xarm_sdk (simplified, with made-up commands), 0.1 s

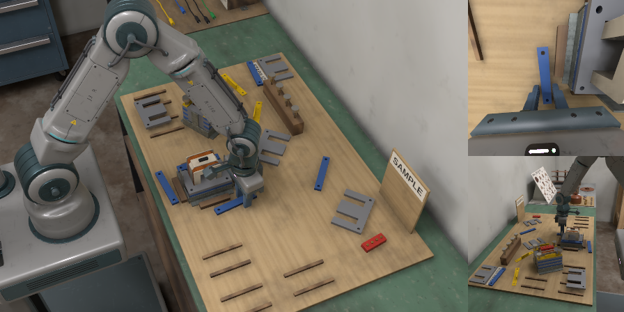R 483 -94 24, 1 0 -100, -11 99 0, 26. Base. Camera 143 -849 1138, 25 61 -76, 92 -39 -1
arm.set_servo_cartesian([482.9, -93.8, 24.1, -180.0, 0.4, -173.7])
arm.set_gripper_position(203)
base.move(0.0, 0.0, 0.0)

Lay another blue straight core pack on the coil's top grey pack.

arm.set_servo_cartesian([480.0, -94.2, 23.0, -180.0, 0.3, -173.7])
